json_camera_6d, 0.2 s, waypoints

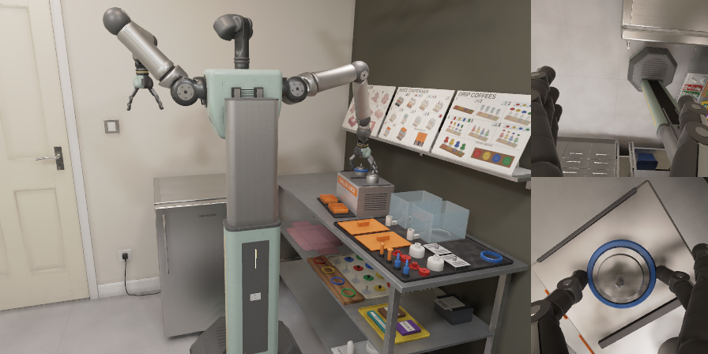R 545 -53 2115, 8 81 58, 94 14 -32, 72, tips 0 -44 145, 23 81 144, 0 46 147, -23 89 140. L -579 -338 1780, -1 96 27, 96 -7 28, 126, tips 0 76 145, 23 -74 147, 0 -74 147, -23 -74 147. Base. Camera 728, 1 -96 -27
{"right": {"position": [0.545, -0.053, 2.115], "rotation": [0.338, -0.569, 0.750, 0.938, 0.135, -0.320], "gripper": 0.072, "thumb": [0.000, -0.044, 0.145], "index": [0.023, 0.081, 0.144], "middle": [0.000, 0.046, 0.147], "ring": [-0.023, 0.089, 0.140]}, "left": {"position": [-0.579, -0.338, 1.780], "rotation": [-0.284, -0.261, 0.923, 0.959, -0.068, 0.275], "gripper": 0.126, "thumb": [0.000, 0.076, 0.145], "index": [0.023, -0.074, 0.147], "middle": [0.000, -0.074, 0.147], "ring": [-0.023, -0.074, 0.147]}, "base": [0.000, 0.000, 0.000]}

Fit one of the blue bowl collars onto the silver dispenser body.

{"right": {"position": [0.544, -0.047, 2.116], "rotation": [0.338, -0.570, 0.749, 0.938, 0.135, -0.320], "gripper": 0.057, "thumb": [0.000, -0.032, 0.144], "index": [0.023, 0.081, 0.144], "middle": [0.000, 0.029, 0.146], "ring": [-0.023, 0.090, 0.140]}, "left": {"position": [-0.579, -0.338, 1.780], "rotation": [-0.284, -0.262, 0.922, 0.959, -0.068, 0.275], "gripper": 0.126, "thumb": [0.000, 0.076, 0.145], "index": [0.023, -0.074, 0.147], "middle": [0.000, -0.074, 0.147], "ring": [-0.023, -0.074, 0.147]}, "base": [0.000, 0.000, 0.000]}
